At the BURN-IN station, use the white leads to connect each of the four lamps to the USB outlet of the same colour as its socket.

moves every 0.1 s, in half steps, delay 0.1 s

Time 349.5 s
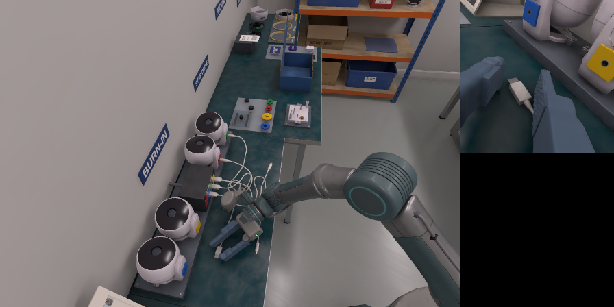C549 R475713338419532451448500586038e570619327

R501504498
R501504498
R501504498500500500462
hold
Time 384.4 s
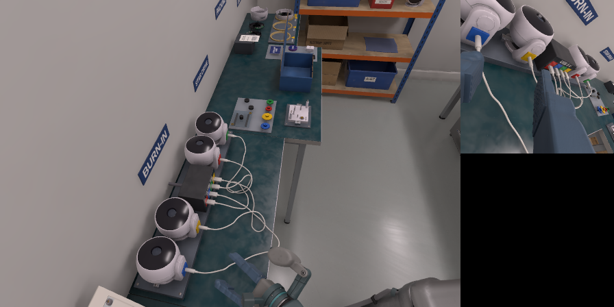C549 R492681318438528573557452567060e587586270

hold
hold
hold
hold
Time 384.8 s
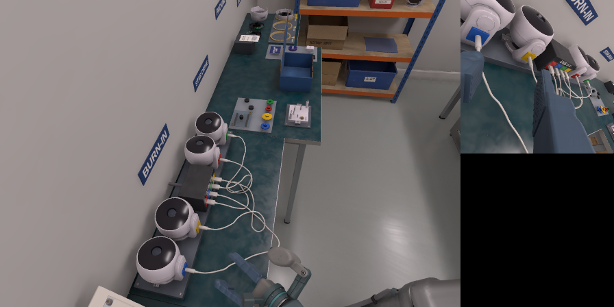C549 R492681318438528573557452567060e587586270

done
